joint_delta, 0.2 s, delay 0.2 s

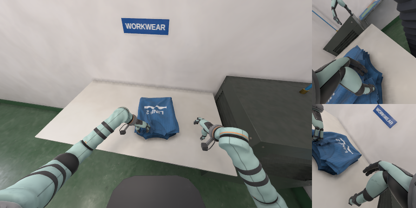R joints -2 30 -11 143 46 -100 54, 357 -221 204, 17 2 -98, 97 14 18, 70, tips 13 -2 104, 18 80 105, 4 80 105. L joints 29 27 -34 90 87 -84 -22, 422 82 77, -1 0 -100, -14 99 0, 36, tips 13 -15 105, 18 -63 106, 3 -63 105. Torso joints 356. Base. Head 0 45. Camera 89 0 687, 69 0 -73, 0 -100 0

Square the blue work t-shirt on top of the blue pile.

R500500500500500500500499t500501500i500500500m500500500 L505506500513507492516501t500500500i500499500m500500500 B500500500 E500499
